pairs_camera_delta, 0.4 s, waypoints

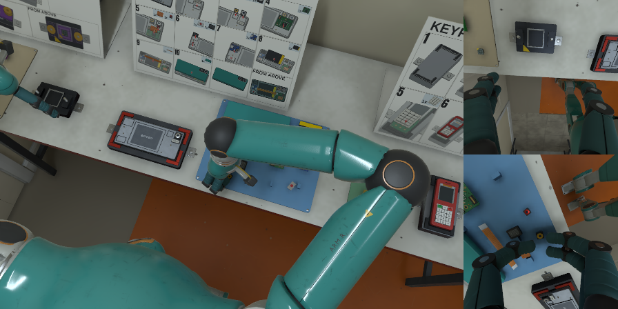R -11 46 955, 2 33 94, -65 72 -24, 14, tips 0 -16 130, 12 16 131, -12 15 130. L -464 -111 895, 2 32 95, 96 26 -11, 126, tips 0 75 145, 12 -74 147, -12 -74 147. Base. Camera 1794, -1 -33 -94

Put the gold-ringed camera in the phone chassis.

R: position x=-1 y=+4 z=+15 rotation rx=+0.0 ry=+0.1 rz=+0.1 grip=+1 thumb thumb_x=+0 thumb_y=+0 thumb_z=+0 index index_x=+0 index_y=+0 index_z=+0 middle middle_x=+0 middle_y=+0 middle_z=+0 | L: position x=+0 y=+0 z=+0 | base forward=+0 left=+0 turn_left=+0.0
